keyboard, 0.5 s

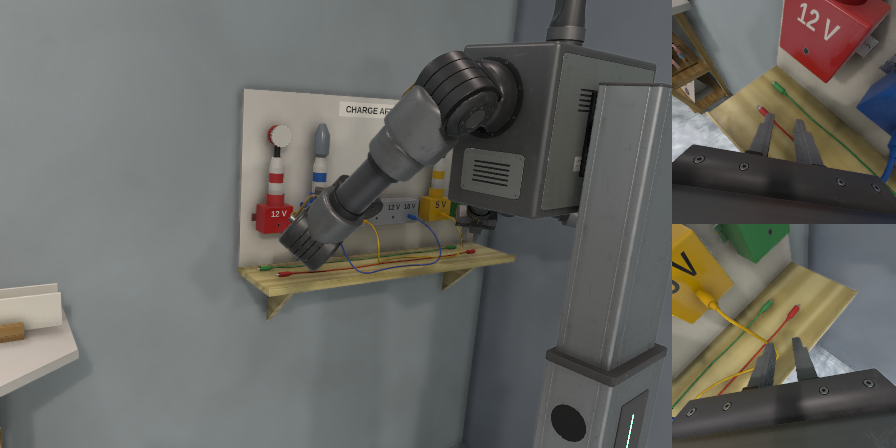R 423 365 1604, 6 71 70, 99 3 -12, 24. L -56 371 1363, -67 69 28, 41 2 91, 28. Base. Camera 446, 1 22 98, 100 -6 0

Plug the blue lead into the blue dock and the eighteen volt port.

R> d7 f29 w39 i4 e16 l3 L> a38 f25 w24 i2 q13 j3
